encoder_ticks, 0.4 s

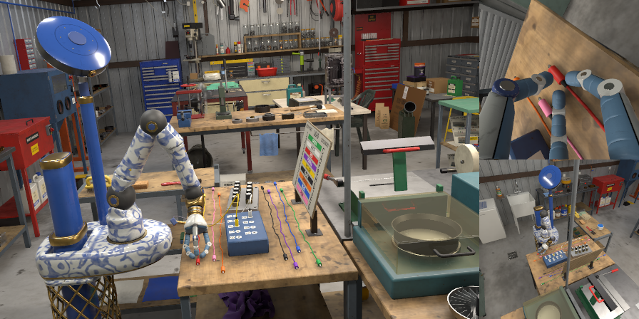R joints 22 25 22 142 -83 59 -17, 346 -195 926, 1 -75 -66, 0 66 -75, 19, tips 0 -17 147, 15 9 147, -16 9 147. Torso joints 542. Base. Camera 471 -1662 1685, 3 96 -27, 100 -6 -7
2298,2336,2302,3661,1107,2717,1854,19,0,-17,147,15,9,147,-16,9,147,542,0,0,2048

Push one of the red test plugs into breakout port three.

2296,2362,2291,3661,1077,2715,1883,19,0,-17,146,16,9,147,-16,9,147,542,0,0,2048
